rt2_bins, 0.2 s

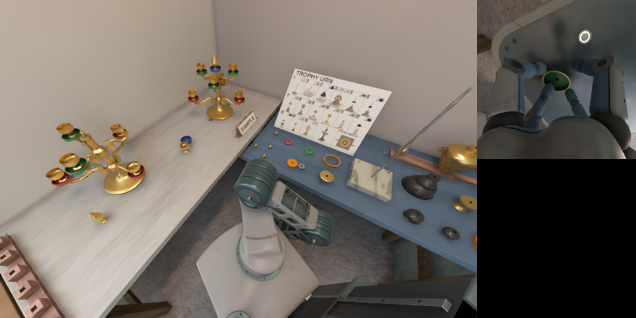R 146 -111 276, 0 1 -100, -41 91 1, 58, tips 0 -39 157, 49 0 158, 0 39 157, -20 0 157. Base. Head -33 51. Camera 4 121 1365, 53 -34 -77, -54 -84 0

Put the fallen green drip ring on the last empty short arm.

0 129 129 128 128 128 128 163 128 128 128 128 128 128 128 128 128 128 128 128 128 128 128 128 128
